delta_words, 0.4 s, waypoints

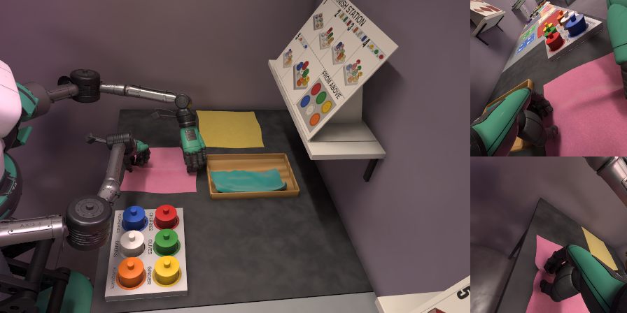R -269 899 997, 0 100 1, 13 -1 99, 20, tips 15 31 124, 21 66 125, 4 66 125, -13 68 122, -28 70 110. L -79 899 1021, 2 100 -1, -37 1 93, 27, tips 15 -27 124, 21 -71 126, 4 -67 125, -12 -68 122, -28 -70 109. Base. Camera 1694, 6 64 77, 100 -10 0

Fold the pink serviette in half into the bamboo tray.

R right 1 down 7 near 1 tipnear 1 close 12t501510497i500493498m500496499r500493500l500493500 L left 1 away 3 tipaway 0 close 4t500501500i500510498m500500500r500501500l500500500 B500500500
